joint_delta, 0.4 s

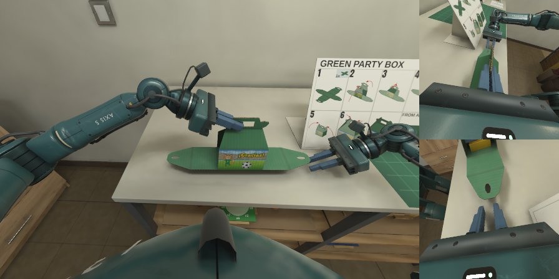R joints 33 67 -40 84 -53 80 -91, 428 -313 883, -2 82 -57, 100 2 0, 20. L joints 64 34 -62 109 -81 48 -27, 428 -58 1039, 3 -91 -42, -100 -3 0, 3. Torso joints 371. Base. Head 2 45. Camera 111 3 1301, 71 2 -71, 3 -100 0

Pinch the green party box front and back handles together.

R512497472540495459527500 L463510471500491464460501 T499 B500500500
